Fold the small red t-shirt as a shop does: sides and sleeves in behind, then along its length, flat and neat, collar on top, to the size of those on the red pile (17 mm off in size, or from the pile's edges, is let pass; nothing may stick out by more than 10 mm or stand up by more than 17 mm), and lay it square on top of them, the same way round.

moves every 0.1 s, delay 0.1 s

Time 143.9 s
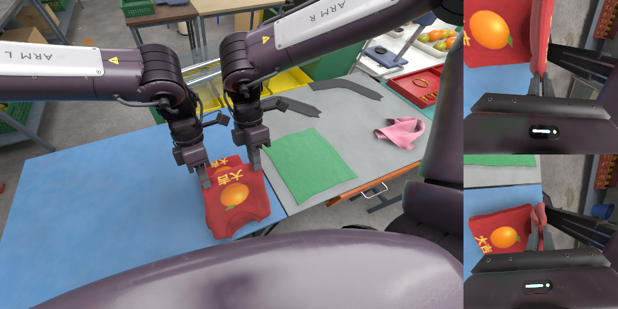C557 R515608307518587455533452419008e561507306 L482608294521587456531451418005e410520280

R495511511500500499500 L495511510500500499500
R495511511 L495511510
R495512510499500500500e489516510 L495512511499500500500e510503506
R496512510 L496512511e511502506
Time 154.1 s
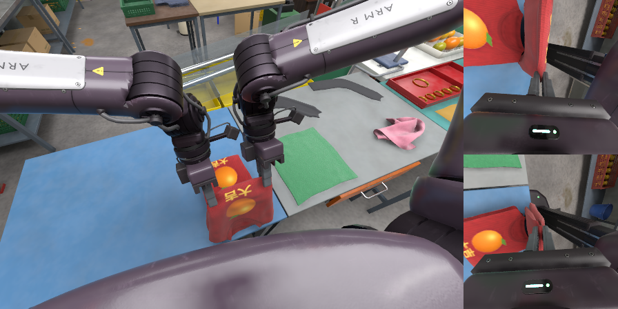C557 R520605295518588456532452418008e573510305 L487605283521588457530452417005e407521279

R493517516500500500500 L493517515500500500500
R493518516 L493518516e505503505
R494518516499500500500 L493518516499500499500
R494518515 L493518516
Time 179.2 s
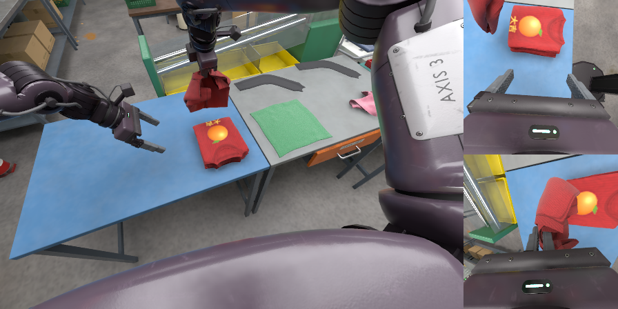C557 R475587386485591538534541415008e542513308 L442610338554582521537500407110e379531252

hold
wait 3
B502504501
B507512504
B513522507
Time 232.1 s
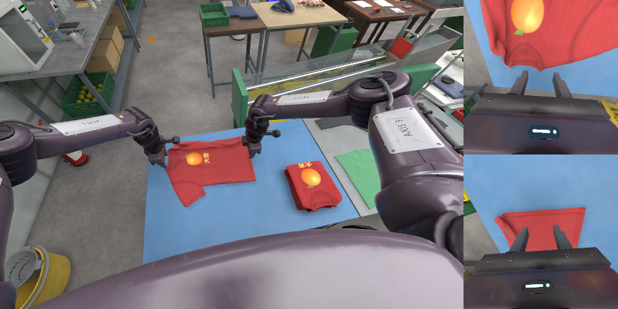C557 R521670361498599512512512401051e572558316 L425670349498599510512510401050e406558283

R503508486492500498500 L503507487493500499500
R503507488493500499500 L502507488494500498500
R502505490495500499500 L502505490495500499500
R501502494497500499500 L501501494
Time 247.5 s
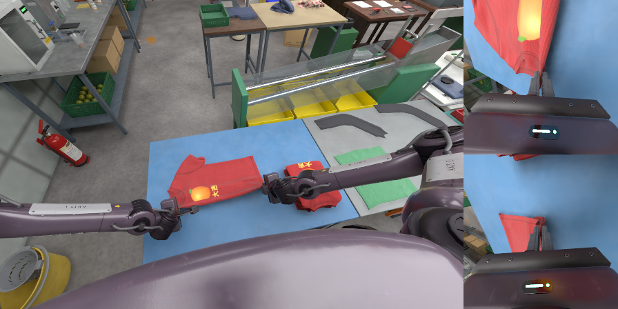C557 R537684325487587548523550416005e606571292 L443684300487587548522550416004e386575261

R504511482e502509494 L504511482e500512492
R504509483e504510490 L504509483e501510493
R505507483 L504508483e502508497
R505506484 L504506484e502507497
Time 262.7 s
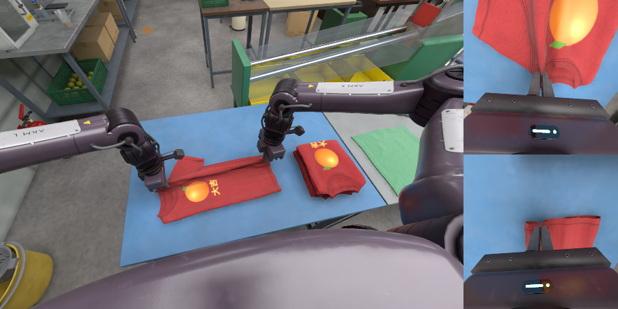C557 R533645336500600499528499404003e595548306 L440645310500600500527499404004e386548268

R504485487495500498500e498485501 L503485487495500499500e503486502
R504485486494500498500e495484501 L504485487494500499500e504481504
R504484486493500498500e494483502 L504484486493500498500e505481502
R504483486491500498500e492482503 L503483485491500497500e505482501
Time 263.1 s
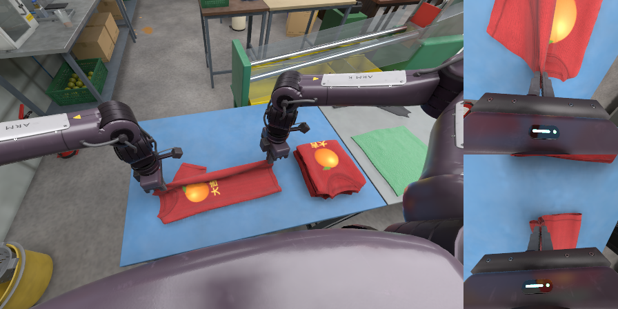C557 R535638330502600491527491404003e594540306 L442638304502600492527492404004e386541268

R503482485490500497500e490482503 L503483485490500497500e506482503
R503482485490500497500e488482503 L504483485490500497500e506482503
R504483485490500497500e488482503 L504483485490500497500e508483503
R505484485490500497500e487483503 L504483485490500497500e508484503
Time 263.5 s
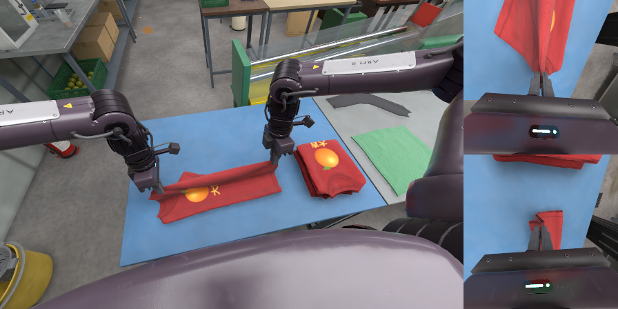C557 R536630324506597477527476407003e591532307 L444630298507597478527477406004e389532268

R505484485490500497500e487483502 L504484485490500497500e507488503
R504484485490500497500e487484501 L504485485490500498500e507489504
R503484485491500497500e487484501 L504485485491500498500e507488502
R504485486492500498500e488483499 L503485486492500498500e505489501
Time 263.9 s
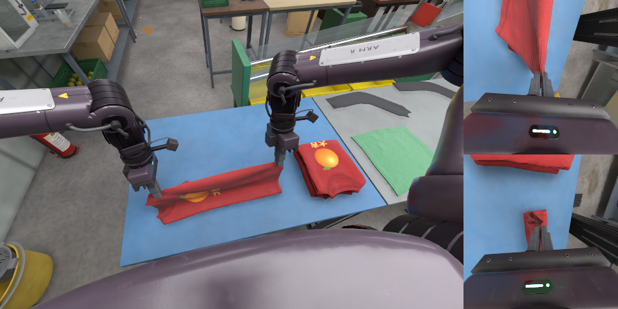C557 R538623318510592463525462411003e586524306 L446623292510593464526462411004e391527268

R504486486493500498500e490484498 L503486486493500498500e503493500
R503487487495500498500e493489499 L503487487495500498500e503492499
R503488488496500498500 L503488488496500499500e504488498
R503489489497500499500 L503489489497500499500e504490498
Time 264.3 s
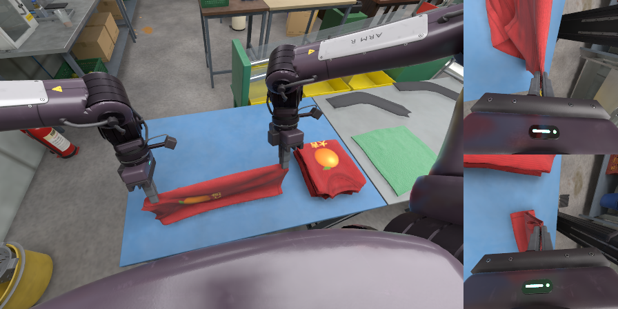C557 R540617313513588455524453415003e585519305 L447618286513589456524454415004e392522267

R503490490497500500500e498492497 L503491491497500499500
R502492492e496490497 L502492492
R502493493e496491497 L502493493
R501494494 L501494494
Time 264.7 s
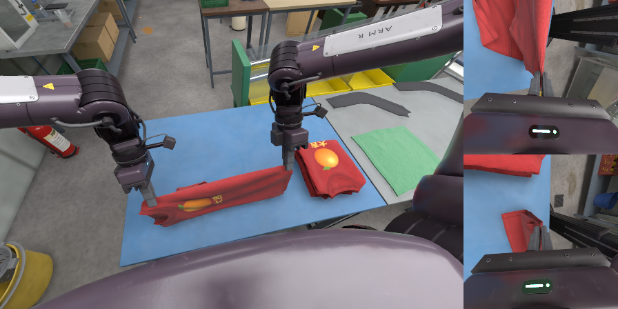C557 R541614309513587452524450417003e585515303 L448614283514587453524451416004e391520265

R501495495 L501495495
R501498497499500499500
hold
R500500499 L500500499
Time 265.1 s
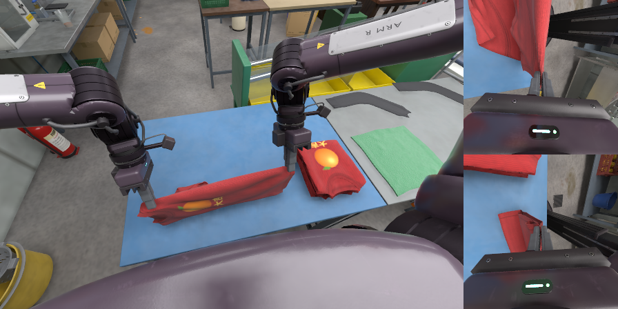C557 R541612308514586452523450417003e585515303 L448612282514587453524451416004e391520265

hold
hold
hold
hold
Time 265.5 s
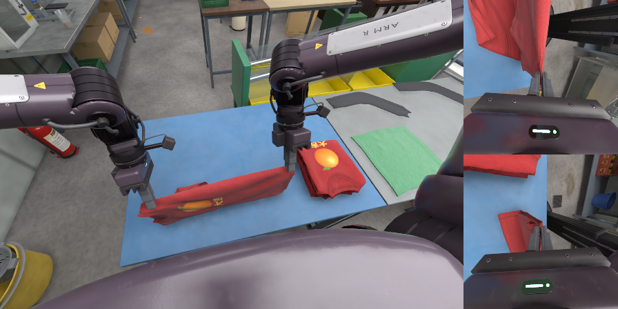C557 R541612308514586451523450417003e585515302 L448613282514587453524451416004e391520265

R500499499
hold
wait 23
R501500497 L500500497
R501501494 L501501494
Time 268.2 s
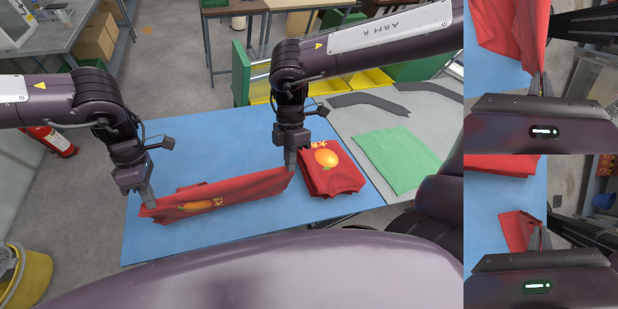C557 R541612308514586451523450417003e585515302 L448613281514587453524451416004e391520264

R502502492 L502503492
R502504490 L503504490
R503506489 L503505489
R503507489 L503507489
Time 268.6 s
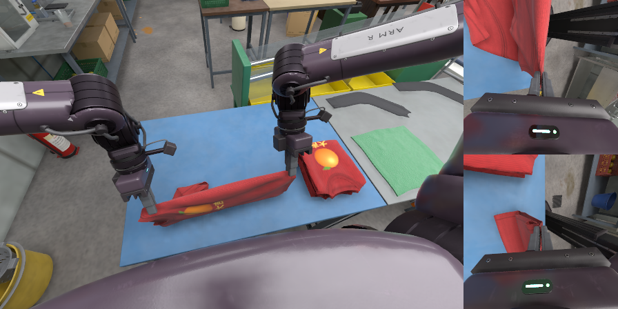C557 R542614304514586452523450417003e588516302 L449615278513587453524451416004e389522264

R503507489 L503507489
R503506490 L502507490
R502505492 L502505492
R501504494 L501504494
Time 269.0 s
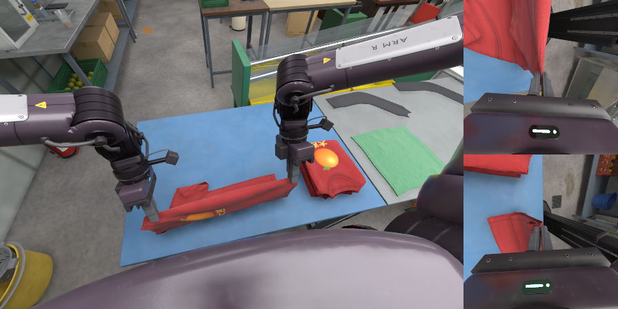C557 R543617300514586451523450417003e590518302 L451618274514587453524451416004e388524264

R500503499 L500503499
R499502503 L499502503
R498502507 L498502506
R498502508 L497503508
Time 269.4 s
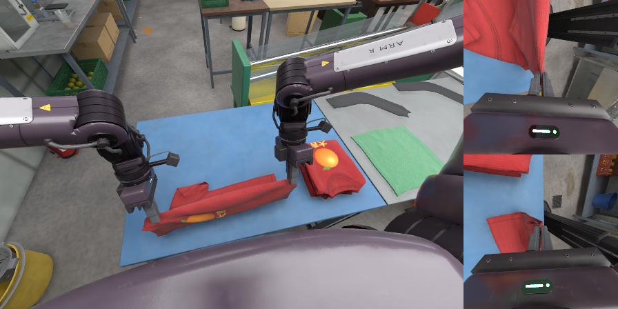C557 R543619302514586451523450417003e589519303 L450619275514587453524451416004e389524265

R497503509 L497503510
R497503510 L497503510
R497503511 L496503511
R496504513 L496504513
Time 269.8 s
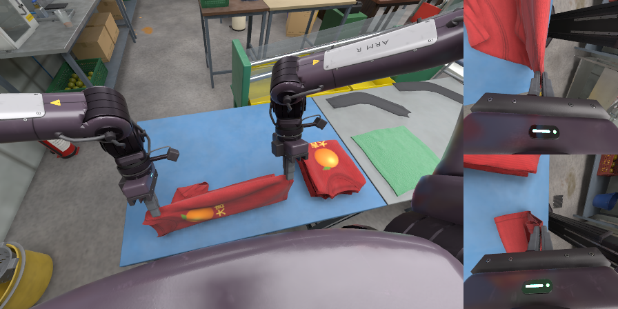C557 R542620307514586451523449417003e585519305 L449621280514587453524451416004e390525267

R496504514 L496504513
R496504514e486499506 L496504513
R496505513 L496505514
R495506513 L496506514e512500511
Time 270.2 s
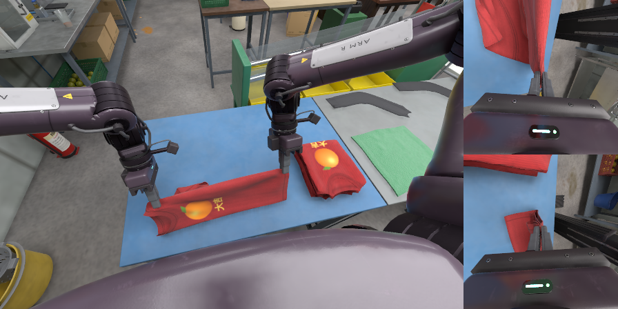C557 R540622313514586451523449417003e580519308 L447623287514587452524451416004e393526270

R496507513 L496507513
R497508513 L496508512
R497508512 L496509511
R496508510 L496508510
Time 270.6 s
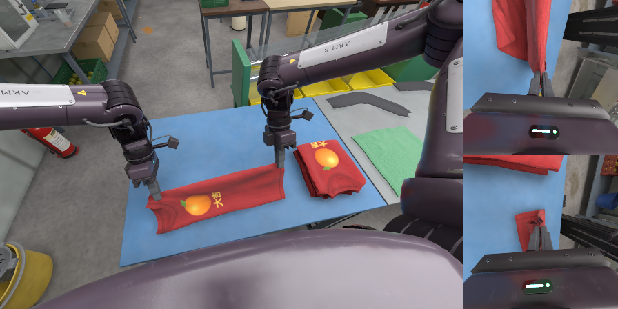C557 R538626319514586451523449417003e575522310 L445627293514587452524450417004e396526273

R497508509 L497508509
R498508508 L498508508
R498507507501500501500 L498507507
R498507505 L498506506
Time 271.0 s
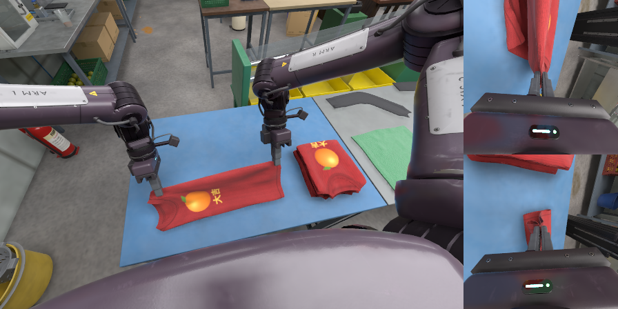C557 R537630323513587452524450417003e571524312 L444630297514587452524451416004e399528276

R498506504500500500500 L498506504
R499504503 L499505503
R499502501
L500500499
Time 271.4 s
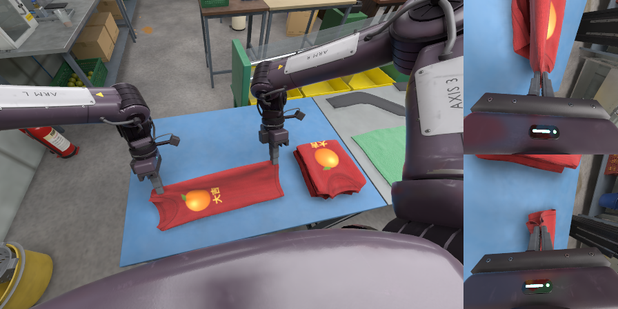C557 R536632325513587452524450417003e569526313 L444632299514587452524451416004e400530277

hold
hold
hold
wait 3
R500502500 L500502500
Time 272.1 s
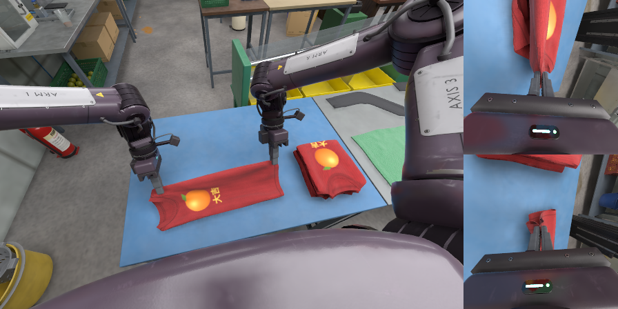C557 R536632325513587452524450417003e569526313 L443632299514587453524451416004e400530277

R500505501 L499505501
R500507502 L499507502
R499508503 L499508503
R499509504 L499510504
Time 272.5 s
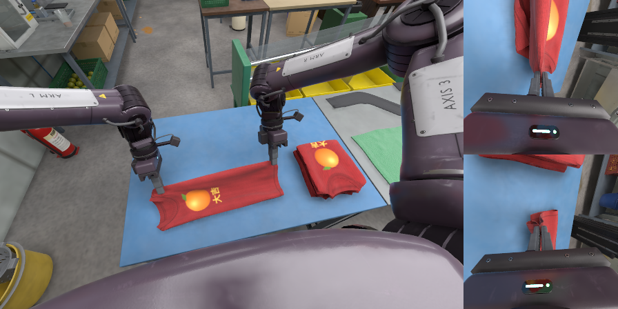C557 R536635326513587452524450417003e568528314 L443635300514587452524451416004e401532279

R498510505 L498510505
R498511506 L498510506
R498511507e490514505 L497511507
R498510509e489515505 L497511509
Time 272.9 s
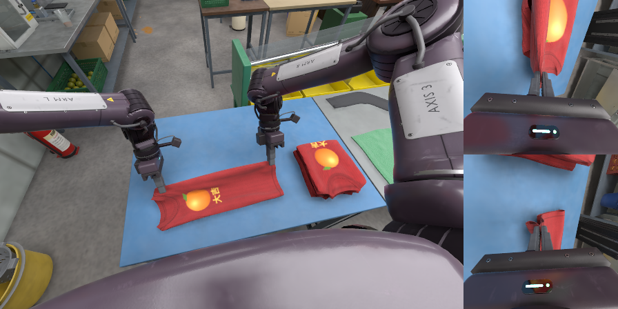C557 R535640329513587452524450417003e565533316 L442640303514587453524451416004e403535281

R497510510e486514505 L497510510e509514508
R496510510 L497509510
R496509510 L497509510
R496508511 L497509511
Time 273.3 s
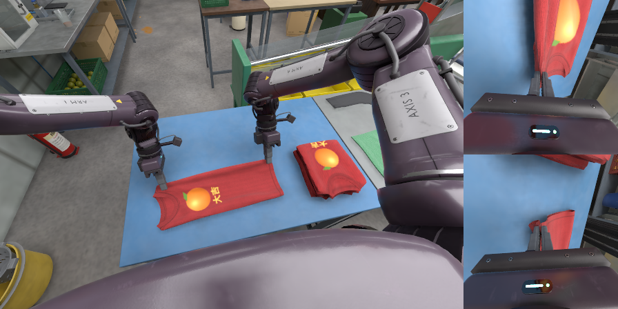C557 R534644334513586451524450417003e559538318 L441644308514587452524451416004e407539284

R497508510 L497508510
R498507509 L497507510
R497506509 L498506509
R497505508 L498505508
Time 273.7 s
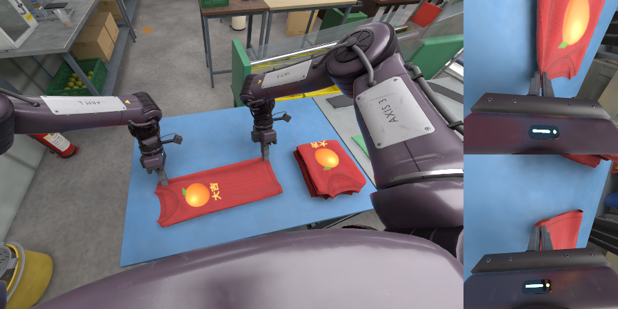C557 R532648339513586452524450417003e553542318 L439648313514587452524450417004e411542287

R498504507 L498504508
R498502506 L498503506
R498501504 L498502504
R499501501 L499500502
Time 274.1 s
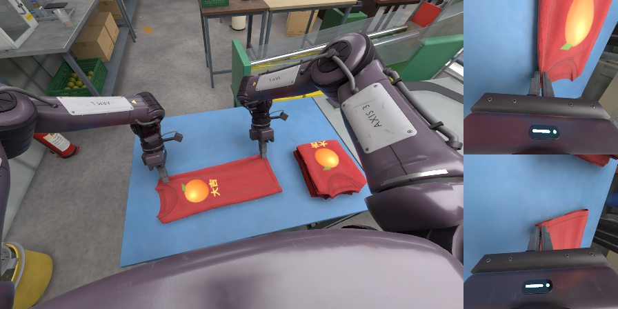C557 R531650343513587452524450417003e549544318 L439650317514587452524451416004e415544288

hold
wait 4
R501499498
hold
hold
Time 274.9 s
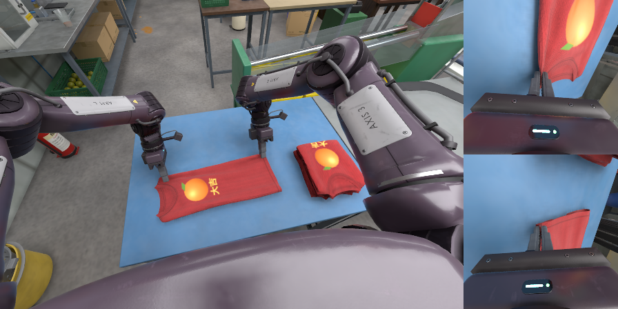C557 R531650343513587452524450417003e548545318 L438650317514587453524451416004e415544289

R501499498
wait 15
R501499498500500500515 L500499499500500500514
R500498499
R500498500 L500498500
R500498500 L499498500
R500498500 L499498500
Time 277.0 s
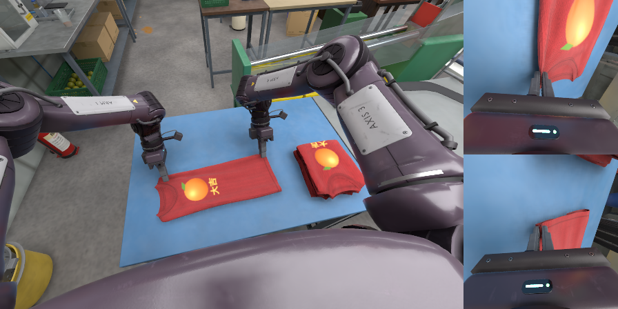C557 R531650344513587452524450417018e548545318 L438650318514587453524451416004e415544289

R500498500 L499498501
R499497502502500500500 L499497503502500501500
R499496505504500501500 L498496505504500501500
R498495507506500502500 L497495507506500501500
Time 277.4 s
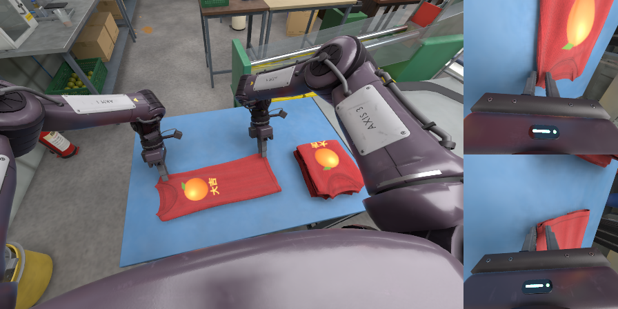C557 R530649345513588453524452416018e549544318 L438649320513588454524453415018e415543288

R497494508508500502500 L498494508507500502500
R497491509509500502500 L497492509508500503500
R497489509509500503500e516495499 L497489509509500503500e490497495
R498487508509500503500e520497499 L498487507509500502500
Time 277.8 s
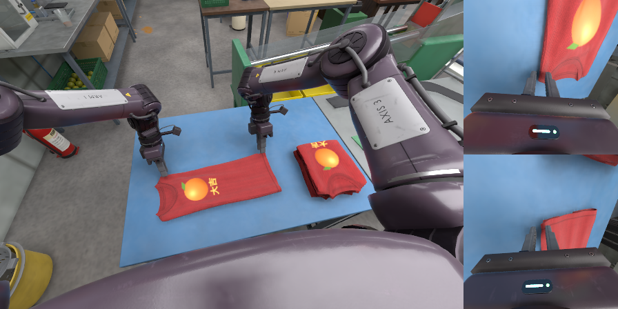C557 R529646350510593464526463411018e556539318 L437646324510593465525463411018e410540286

R499485506508500502540 L498486504508500502540
R499482503509500502540 L499483504509500502540
R499479502509500503540 L499481504509500502540
R499478499508500503540 L499479503508500503540
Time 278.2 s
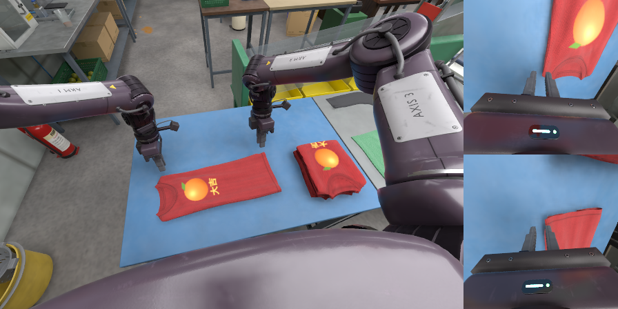C557 R528639353507597477527476407018e567534316 L436640327507597478527477406020e403535281

R499477496506500502540 L501477503506500502535
R499477493506500501527 L502477504506500502500
R499477491506500501500 L504477504506500502500
R500477488505500502500 L506477504506500501500
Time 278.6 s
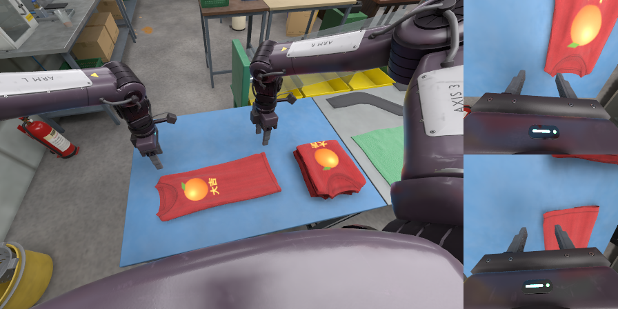C557 R528629351504599488527487405062e576528312 L436630329503599488527487405062e400529277

R500477485505500502500 L507477504505500501500
R499479483505500502500e515488489 L508479503505500502500
R499482482505500501500 L508481503505500502500
R500484482504500501500 L508483502504500501500e504490498
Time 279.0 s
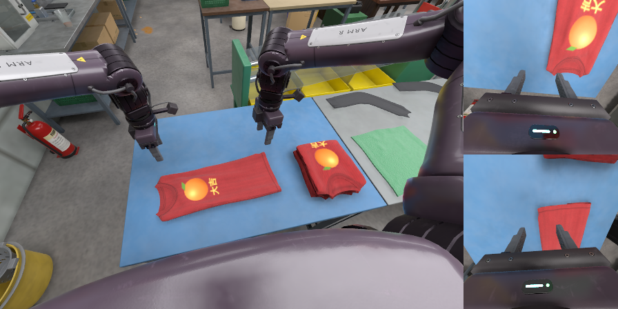C557 R527620345501600496528496404062e584523307 L439620331501600496527496404062e400524275

R500487484503500501500 L507485502504500501500
R500493490 L504492500
hold
hold
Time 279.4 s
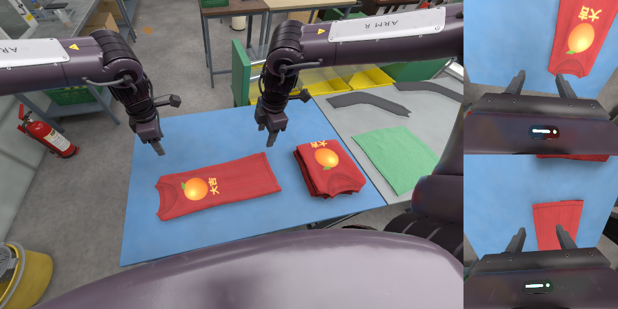C557 R527615340500600500528500404062e588521305 L442615332499600501527501404062e400522275

hold
L500499499
hold
B499501496
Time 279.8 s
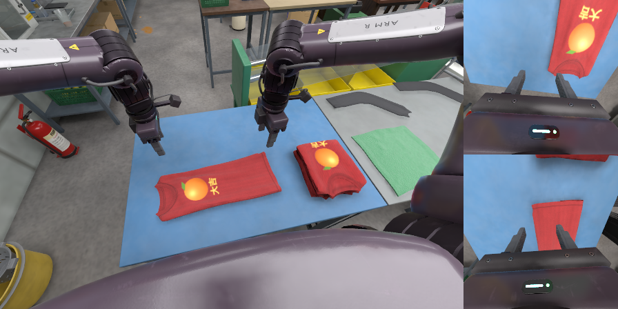C557 R527615340500600499528499404062e588521304 L442615332500600500527500404062e401522274

B495505485
B491510470
B486516456
B483520444
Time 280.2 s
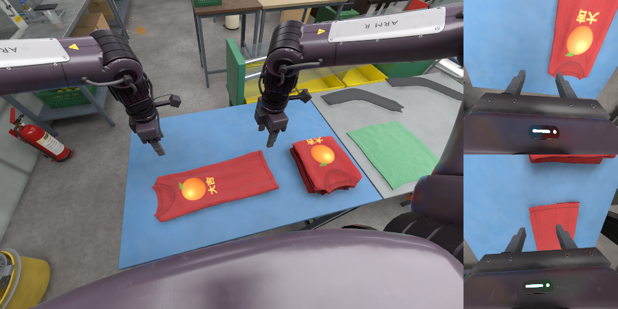C557 R527616340500600499528499404062e589521300 L442615332500600500527500404062e401521274

R499498497 B480523436
B480524432
B480524432
B481522436
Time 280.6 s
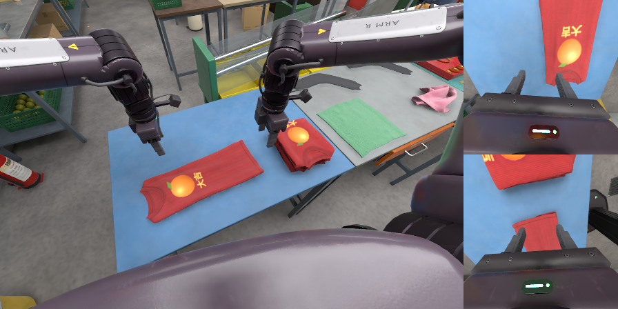C557 R527615340500600500528500404062e589521301 L442615333500600501527501404062e401522276

B483519444
B487515455
B491511468
B495506484
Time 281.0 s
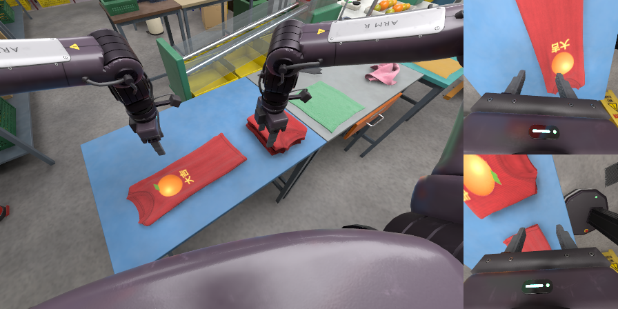C557 R527615341500600500528500404062e588522304 L442615333500600501527501404062e401522276

hold
hold
hold
hold
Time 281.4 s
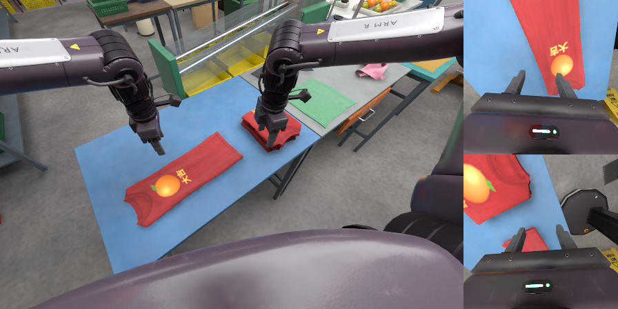C557 R527616340500600499528499404062e588521304 L442616333500600500527500404062e401522275

hold
hold
hold
hold
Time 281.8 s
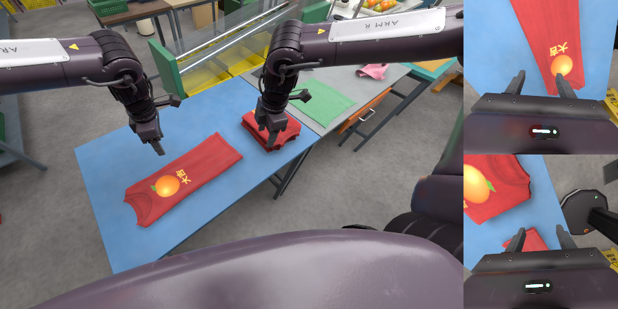C557 R527615340500600500528500404062e588521304 L442615332500600500527501404062e400522275

L496502494500505500460
L491504488500510500460
L488505485500512500460
L488506485500513500500
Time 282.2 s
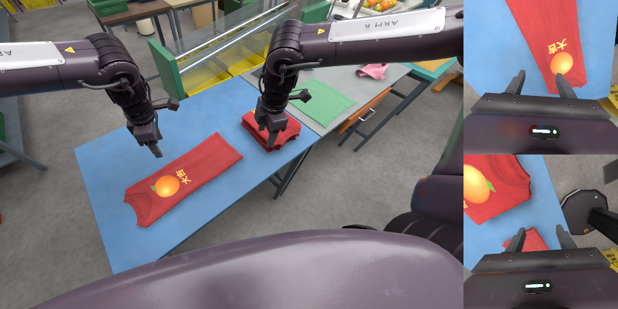C557 R527615340500600499528499404062e588521304 L439617329500600500518500402058e397522272

L489508486500514500463
L489509486500515500500
L489510485500516500500
L489510485500516500500
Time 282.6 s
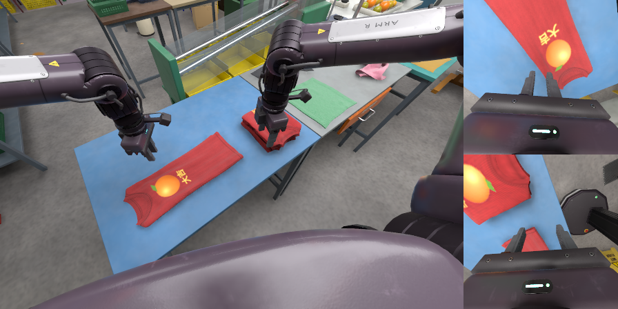C557 R527615340500600499528499404062e588521304 L434621324500600500495500400022e392522267

L489511486500517500500
L490512487500517500500e490510494
L491514487500517500500e490513495
L492515488500517500500
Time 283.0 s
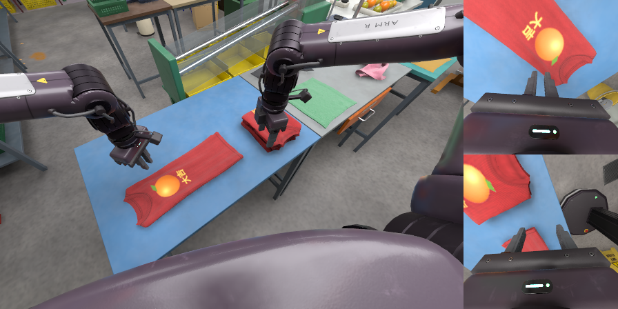C557 R527615340500600499528499404062e588521304 L430626318500600500470500405014e387526264

L493515489500517500500
L495514491500516500500e494513498
L496514492500516500500e494515499
L496515492500515500500e496513500
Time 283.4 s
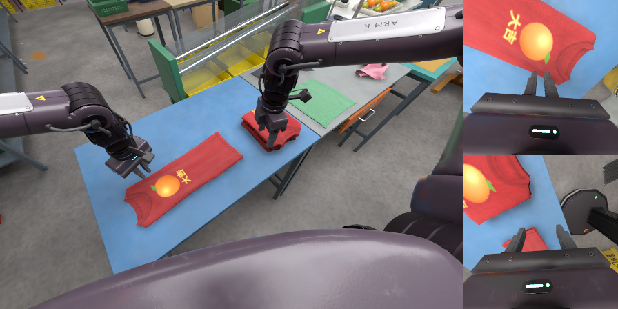C557 R527615340500600499528499404062e588521304 L427633314500600500446500416014e384530262

L497514493500514500500e496514500
L498514494500514500500
L498513495500513500500
L499513496500511500500
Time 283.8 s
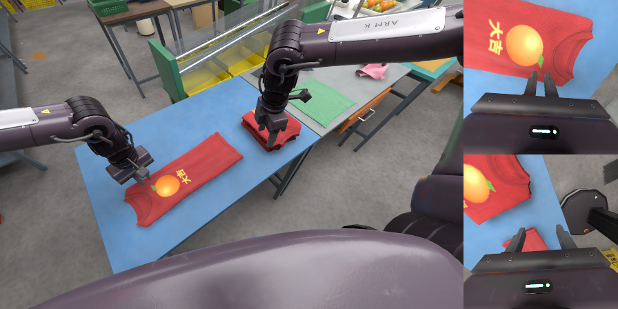C557 R527615340500600499528499404062e588521304 L426639311500600500429500430014e383535262

L499517498500506500500
L500519499e501514506
L500518499e500515504
L500514499e500515503
